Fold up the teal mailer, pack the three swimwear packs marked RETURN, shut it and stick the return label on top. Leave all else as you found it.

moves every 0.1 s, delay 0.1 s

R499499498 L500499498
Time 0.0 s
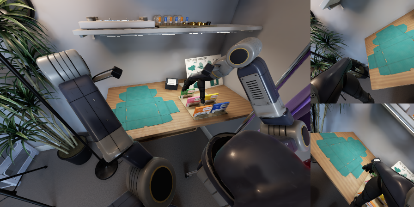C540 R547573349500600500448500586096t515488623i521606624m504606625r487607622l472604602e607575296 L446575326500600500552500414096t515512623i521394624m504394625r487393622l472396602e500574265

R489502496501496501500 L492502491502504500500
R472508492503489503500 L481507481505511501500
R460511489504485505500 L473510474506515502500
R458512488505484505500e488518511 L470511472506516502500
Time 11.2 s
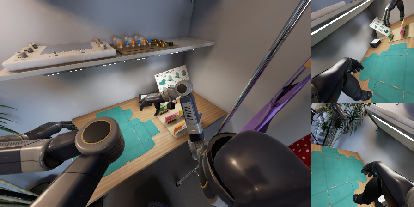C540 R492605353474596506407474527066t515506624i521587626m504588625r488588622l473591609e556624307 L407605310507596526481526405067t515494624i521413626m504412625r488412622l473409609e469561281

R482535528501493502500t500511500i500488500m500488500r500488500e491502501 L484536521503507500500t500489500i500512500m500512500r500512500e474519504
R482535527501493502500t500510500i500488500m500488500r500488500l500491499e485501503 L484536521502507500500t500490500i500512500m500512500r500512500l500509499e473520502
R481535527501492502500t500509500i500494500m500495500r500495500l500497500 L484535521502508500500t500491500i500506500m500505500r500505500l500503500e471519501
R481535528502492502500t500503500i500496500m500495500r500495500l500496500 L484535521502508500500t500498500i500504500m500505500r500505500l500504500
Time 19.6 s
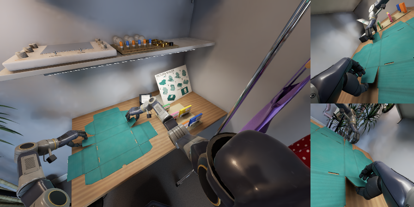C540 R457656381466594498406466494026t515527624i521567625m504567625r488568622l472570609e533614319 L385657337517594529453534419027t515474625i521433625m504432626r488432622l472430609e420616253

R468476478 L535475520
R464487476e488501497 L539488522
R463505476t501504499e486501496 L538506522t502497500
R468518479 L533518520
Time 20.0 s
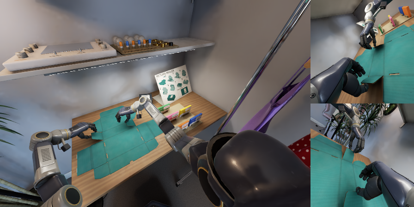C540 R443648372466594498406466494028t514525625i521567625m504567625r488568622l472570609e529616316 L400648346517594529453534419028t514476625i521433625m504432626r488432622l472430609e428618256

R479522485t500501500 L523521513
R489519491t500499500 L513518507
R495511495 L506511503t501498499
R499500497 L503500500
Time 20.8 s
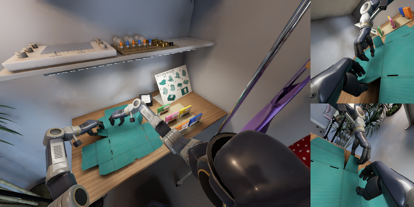C540 R435646364466594498406466492026t515526624i521567625m504567625r488568622l472570609e526617314 L411646350517594530452534419025t516472624i521433625m504432626r488432622l472430609e433619256

R543481477500494500500 L500482452500506500500
R549496478500496500500 L498496446500504499500t500500501e506518479
R551505478499497500500e529519478 L497504444499503499500
R551507478499497500500e526517476 L497507444499503500500
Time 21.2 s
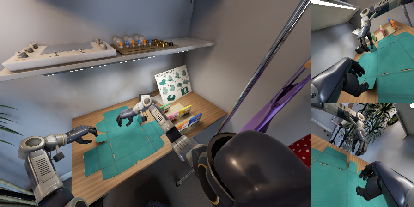C540 R454639356466594496407466485026t515526624i521567625m504567625r488568622l472570609e537624309 L410639329519594529446535423026t515473624i521433625m504432626r488432622l472430609e435626249

R551507478499497499500e521516474 L496508444500503500500
R551508478499497499500e517515473 L496509444500503499500
R549511479e514514471 L496511446499502499500
R546516478500497500500 L498516448499502500500
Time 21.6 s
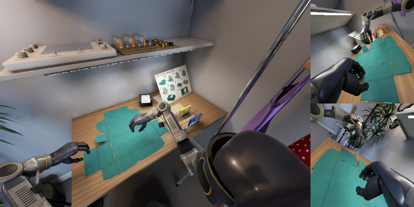C540 R473642348466594494408466483026t515526624i521567625m504567625r488568622l472570609e547632296 L409642308520594528444535425026t515473625i521433625m504432626r488432622l472430609e438633237

R538526478 L503526456
R528533480 L506533466
R515523487 L504523481
R505508495 L501508493
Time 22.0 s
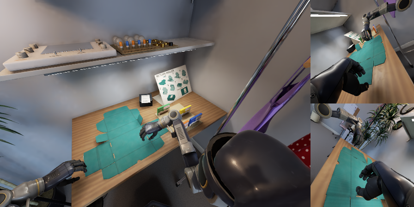C540 R490653338466594494408466481026t515526624i521567625m504567625r488568622l472570609e549637282 L410654289520594527442534426026t516473625i521433625m504432626r488432622l472430609e444638225

hold
L500500500
hold
hold
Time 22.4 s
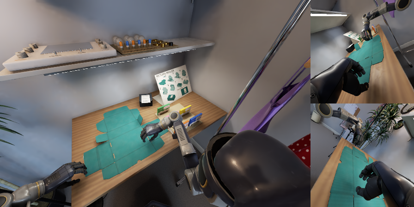C540 R490654338467594493408466480026t515526624i521567625m504567625r488568622l472570609e549638280 L410654288520594527442534426026t515473625i521433625m504432626r488432622l472430609e445638223

L501499499
L502499500
hold
R501500499
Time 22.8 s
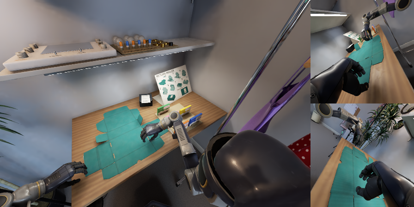C540 R490654338467594493408466480026t515526624i521567625m504567625r488568622l472570609e549638280 L410654288520594527442534426026t515473625i521433625m504432626r488432622l472430609e445638223

hold
hold
R516501503 L515502503
R531504507 L531505507500501500500
R537505509 L538505509
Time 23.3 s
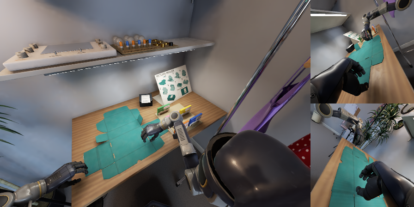C540 R491654338467594493408466480026t515526624i521567625m504567625r488568622l472570609e549638280 L411654289520594527442534426026t515473625i521433625m504432626r488432622l472430609e446639222

R536505508 L537505509
R535505508 L536506509
R533505508 L533506508
R520506504 L521506505
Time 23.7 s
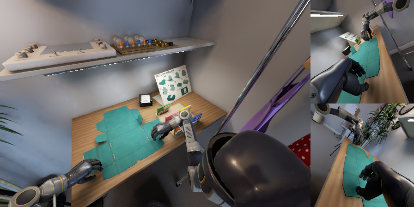C540 R509657342466594494408466480026t515526624i521567625m504567625r488568622l472570609e552637282 L428657293520594526442533426026t515473625i521433625m504432626r488432622l472430609e452640212

R506506500 L508506502
R498504498 L502504500
R496501497 L502502501t499501500
R493500496 L506501503
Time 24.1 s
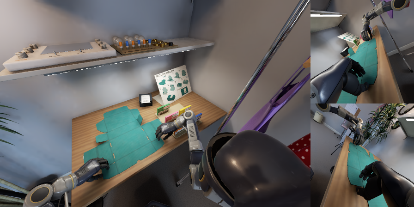C540 R514659344466594494408466480026t515526624i521567625m504567625r488568622l472570609e553636283 L434659295520594527442534426025t515473625i521433625m504432626r488432622l472430609e453640209

R492498495 L508500505
R494493496t501500501 L506496503
R497489498 L504491501t502497499
R498484497t501502500 L504484502t503495499
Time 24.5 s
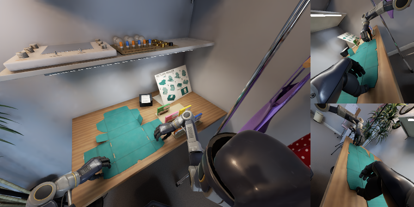C540 R511659343467594494408466480027t514525624i521567625m504567625r488568622l472570609e552637282 L436659297520594527442533426031t513478625i521433625m504432626r488432622l472430609e453640209

R496480496 L506480503t503492499
R492478494t501504499 L510478504t503490498
R489478492500501500500t500501500 L513478506t503489498
R486480490 L516479509t503489498
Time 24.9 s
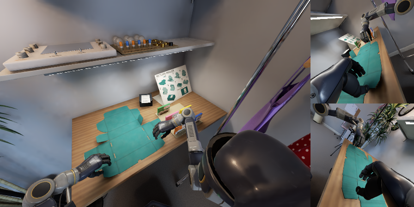C540 R509650341467594494408466480026t515526625i521567625m504567625r488568622l472570609e552637282 L439651298520594527442533426031t514479625i521433625m504432626r488432622l472430609e453640211

R488484491 L513483508t500498500
R506493503 L493492495t499503501
R525504515e512494513 L473504483
R527522516 L473522482
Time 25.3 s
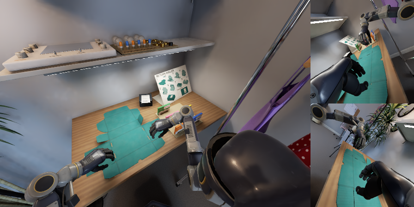C540 R505644338467594494408466481026t515526625i521567625m504567625r488568622l472570609e551637283 L443644300521594527441534426023t516470623i521433625m504432626r488432622l472430609e451640213

R516535509 L485535489
R496530496 L504530501
R479513485 L521514512
R472490481 L528491516
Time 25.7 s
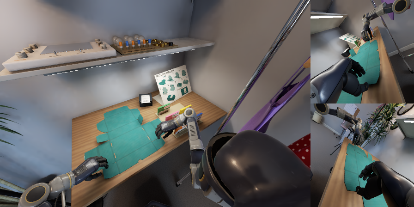C540 R512655343466594493408466481026t515526625i521567625m504567625r488568622l472570609e553636282 L435656296521594527442534426026t515473624i521433625m504432626r488432622l472430609e453640209

R471474481 L529474516
R468476479 L532475519
R464488477 L537488522
R463505477 L537504522
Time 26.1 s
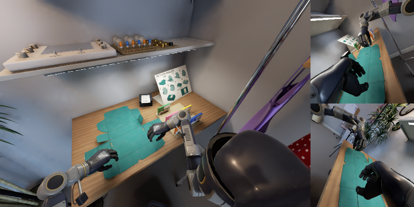C540 R501650336467594494408466481026t515526625i521567625m504567625r488568622l472570609e549638278 L446650303521594527442534426026t515473624i521433625m504432626r488432622l472430609e452640211

R467517479 L532517519
R478521485 L522522513
R489519491 L512520506
R495512495 L506513502
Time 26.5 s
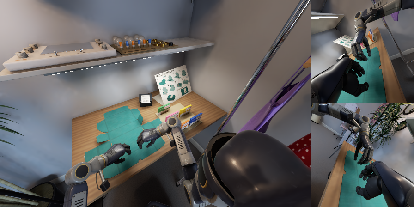C540 R486653327467594493408466481026t515526625i521567625m504567625r488568622l472570609e546639270 L461653312521594526441533426026t515473624i521433625m504432626r488432622l472430609e452640212

R497501498 L502501500
R500478502 L498478500
R501458507 L493458503
R498453518 L484454510
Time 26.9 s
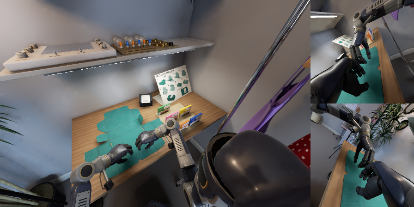C540 R484656326467594493408466481026t515526625i521567625m504567625r488568622l472570609e545640270 L463656313521594526442534426026t515473624i521433625m504432626r488432622l472430609e451640212

R495460526e511489548 L478460516
R496477519 L484476512
R499492506 L494492503
hold
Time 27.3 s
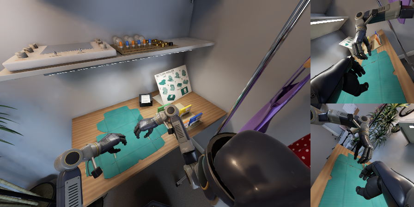C540 R483637334467594494408467481026t515526625i521567625m504567625r488568622l472570609e549636285 L456638318521594527442534426026t515473624i521433625m504432626r488432622l472430609e449638225

hold
R500500498500500500500
hold
R499501500 L500500501
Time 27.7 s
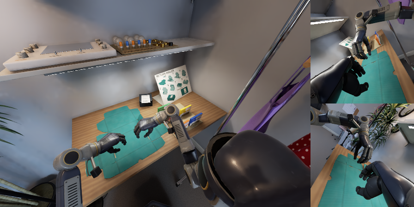C540 R483637335467594494408466481026t515526625i521567625m504567625r488568622l472570609e549636286 L456637318521594527442534426026t515473624i521433625m504432626r488432622l472430609e449638226

R499501500 L500500500
L500500499
hold
hold
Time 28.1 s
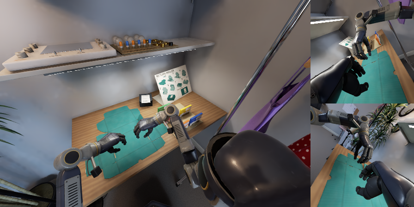C540 R483638335467594493408466481026t515526625i521567625m504567625r488568622l472570609e549636286 L456638318521594527442534426026t515473624i521433625m504432626r488432622l472430609e449638226

R497499519500501500500 L482500508502499498500e500497510
R494499540500502500500 L465500516503497497500
R493499548500503500500 L458501519503497497500
R494499547500503500500 L458502519504497498500
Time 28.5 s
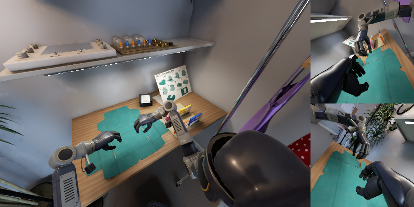C540 R481638346467594494407466483026t515526625i521567625m504567625r488568622l472570609e549633293 L446638324523593530445538426026t515473624i521433625m504432626r488432622l472430609e448637230

R495499545501503500500 L459502517504497498500
R495499545501503500500 L459504515504497498500
R498502545 L459507515504497498500
R500505545 L459511514504497497500
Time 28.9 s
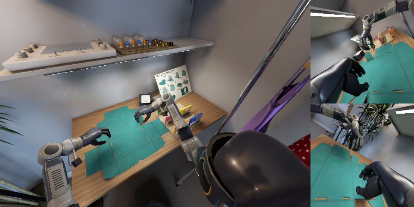C540 R479638364467594494407466486026t515526625i521567625m504567625r488568622l472570609e548624308 L430639331524590535448543426026t515473624i521433625m504432626r488432622l472430609e443633238

R501509543 L461514513505498497500
R500512538 L463516511505498498500
R496520519501500500500 L466519509505498498500
R491527501501499500500 L472521507504498498500
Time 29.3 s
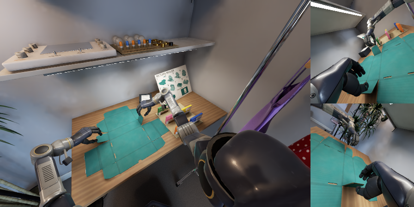C540 R479643384467594495407466487026t515526625i521567625m504567625r488568622l472570609e544612321 L412646337527586543453551428026t515473624i521433625m504432626r488432622l472430609e436629244

R489531492501498500500 L483524503504499498500
R490528491501498500500 L494525500503499498500
R494517494 L500516499
R498505497 L501504499501500500500
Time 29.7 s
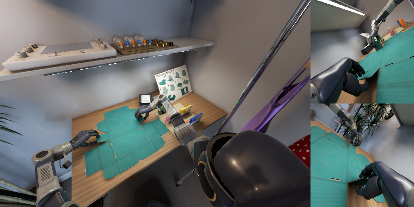C540 R475655382467594494407466484026t515526625i521567625m504567625r488568622l472570609e540612321 L406657339530583547456556429026t515473624i521433625m504432626r488432622l472430609e431626246

L501499499
hold
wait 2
R501498498 L500499498
R501497498
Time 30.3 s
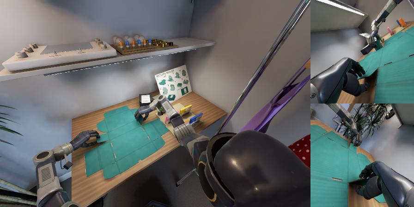C540 R474656382467594495407466484026t515526625i521567625m504567625r488568622l472570609e539612321 L406657340530583548456556430026t515473624i521433625m504432626r488432622l472430609e431626246

L500498498
hold
hold
hold
R497501497 L507501503499500501500
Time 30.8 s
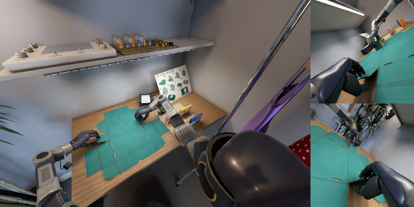C540 R474655382467594495407466484026t515526625i521567625m504567625r488568622l472570609e540613320 L405657339530583548456556430026t515473624i521433625m504432626r488432622l472430609e431626246

R495503496 L513502508498500501500
R495504496 L518502511496501502500
R495503496 L522500513495502504500
L523498514493502505500
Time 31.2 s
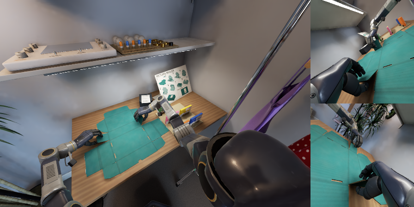C540 R473657381467594495407466484026t515526625i521567625m504567625r488568622l472570609e539613320 L410658342529585544454553428026t515473624i521433625m504432626r488432622l472430609e433626247

R498499497 L523498514492502506500t500501500
R499499498 L520497513492503506500
R499499498 L516498509493504505500
R497499497 L506498504496502503500
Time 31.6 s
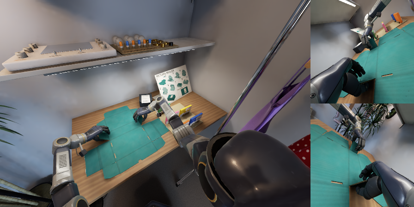C540 R471657380467594495407466484026t515526625i521567625m504567625r488568622l472570609e538614319 L419658348523591535449542425027t515474624i521433625m504432626r488432622l472430609e435624251

R493499495 L497500498498501501500t500499500
R487499492t501501499 L488499493t500498500
R482499489e495502499 L482499490t500498500
R477500487e494502498 L477499487t500498500
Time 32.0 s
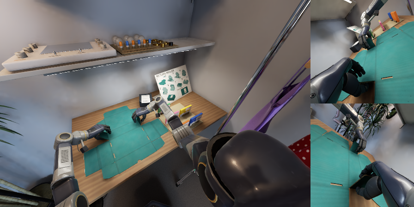C540 R468657379467594495407466484027t515526625i521567625m504567625r488568622l472570609e537615318 L419657348521594529445535424027t515475624i521433625m504432626r488432622l472430609e433623252

R474499486 L474499486
R473499486 L473499486
R473499486 L473499486
R476499487 L476499488
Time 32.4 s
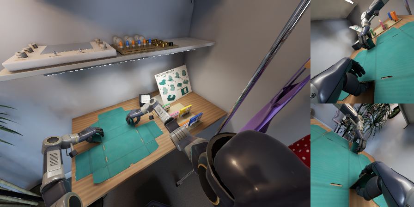C540 R459657374467594495407466484027t515526624i521567625m504567625r488568622l472570609e534616317 L409658344521593529445536425026t515473624i521433625m504432626r488432622l472430609e428622252

R480499489 L480499489
R486499492t500502500 L486499492
R491499494 L492498495
L497499497
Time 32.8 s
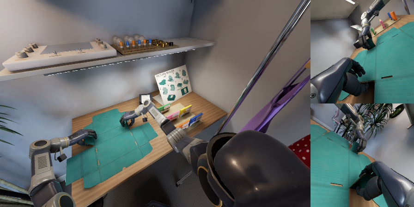C540 R449657370467594494407466484027t515526624i521567625m504567625r488568622l472570609e531617316 L399657339521593529445536425026t515473624i521433625m504432626r488432622l472430609e424620251

Rt501502500
hold
hold
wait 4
R505491501500502500500 L502499501500498501500t501500500
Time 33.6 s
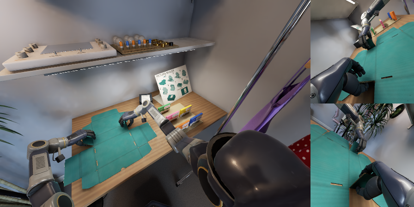C540 R448657369467594495407466484026t515527624i521567625m504567625r488568622l472570609e530617315 L398657338521593529445536425026t515473624i521433625m504432626r488432622l472430609e423619251

R509482504500504500500 L504499503499497501500
R505479501500504500500 L504499502
R496482495t500499500 L502499501
R486488489 L501499500
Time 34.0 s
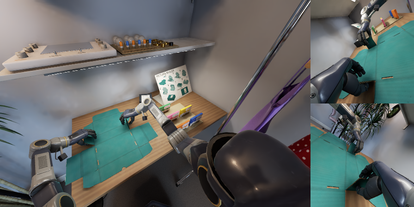C540 R450651370466594496407466488025t515527624i521567625m504567625r488568622l472570609e532618315 L399657339520594528447534423026t515474624i521433625m504432626r488432622l472430609e424620251

R478495486 L501499500
R475507483
R476515484t500501500 L501498499t499500500
R482519487 L498491497
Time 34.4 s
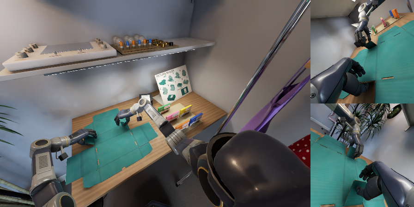C540 R441650365467594496407466488027t515525624i521567625m504567625r488568622l472570609e530619313 L399657340520594528447535423026t516474625i521433625m504432626r488432622l472430609e424620251

R488518492 L496484496
R494513495t500501500 L499480498
R498508497 L506481502t500499499
L516486509
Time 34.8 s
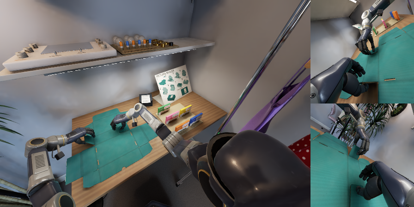C540 R435656362466594496407466488026t515527624i521567625m504567625r488568622l472570609e526620312 L398652339519594529447535423028t514475625i521433625m504432626r488432622l472430609e424620252

L523494514
R499507498 L527507517t501497500
Rt501498501 L527517517t501497500
L521521512t501497500
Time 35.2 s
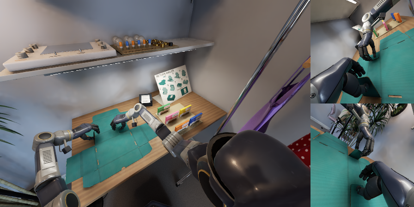C540 R435657362467594496407466488025t515528624i521567625m504567625r488568622l472570609e525620312 L407650345519594528447534423028t514475624i521433625m504432626r488432622l472430609e427620254

L513519507
L507513503
R499503497t500497501 L502502501t501499500
R501484496e505498504 L500480497
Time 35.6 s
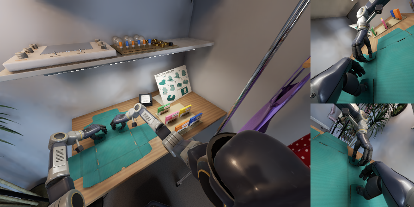C540 R435657362467594496407466488025t515528624i521567625m504567625r488568622l472570609e525619312 L413657349519594528447534423025t515472624i521433625m504432626r488432622l472430609e430621254

R505462495500499501500e510497506 L499458492t501500500
R519451490500498501500 L500453478500502500500
R532459482500497500500t500501500 L502462462500503500500t500501500e504509491
R543478478500497500500 L500479451500503500500
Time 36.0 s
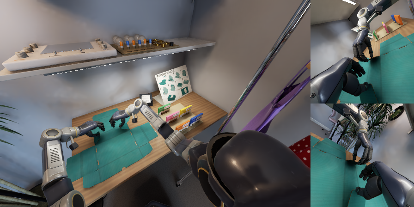C540 R439644359466594496407466487027t515525625i521567625m504567625r488568622l472570609e531620312 L414644344520594528446534423025t516472624i521433625m504432626r488432622l472430609e431622252

R549494478 L497495446t499501500
R551503479499498500500 L495504445499502499500
R551506479 L495507445
R552508478499498500500 L495508444500502500500
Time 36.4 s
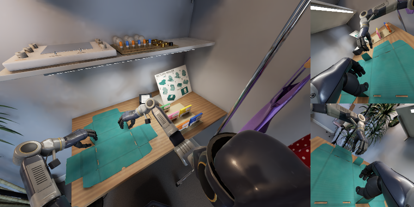C540 R458639351466594495407466484027t515526625i521567625m504567625r488568622l472570609e542628304 L413639323520594528443534425026t515473624i521433625m504432626r488432622l472430609e434630242

R552509478 L495509444
R551511478500498499500 L496512445
R548516478 L497516448499501499500
R539527479 L501527456
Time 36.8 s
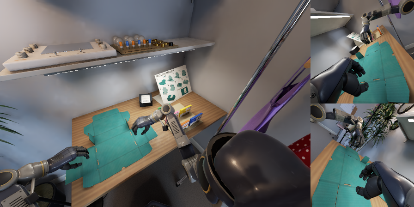C540 R480643341466594495408466482026t515526625i521567625m504567625r488568622l472570609e548635289 L411643299520594528442534426026t515473624i521433625m504432626r488432622l472430609e439636229

R527534481 L504534467
R515524487 L503524481
L501509493
hold
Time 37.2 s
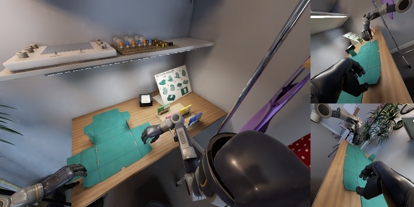C540 R492654334466594494408466482026t515526625i521567625m504567625r488568622l472570609e547639275 L412654285521594527442534426026t515473624i521433625m504432626r488432622l472430609e445639220

hold
L501499500
hold
R502504499 L502503500
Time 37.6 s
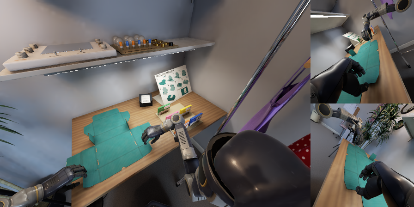C540 R493654334467594494408466482026t515526625i521567625m504567625r488568622l472570609e548639275 L412654285521594527442534426026t515473624i521433625m504432626r488432622l472430609e445639219

R504511500 L503510502500501500500
R503513500 L504514503
R501511500 L504511502
R499506498 L503506501
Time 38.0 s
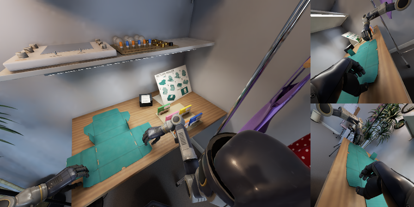C540 R494657334467594494408466481026t515526625i521567625m504567625r488568622l472570609e547639274 L412657286521594526441534427026t515473624i521433625m504432626r488432622l472430609e446639219

R498502497 L503502501
R495501496 L505501502
R492500494t501500500 L508500504t500501501
R492497494t501500499 L508497504t501501501
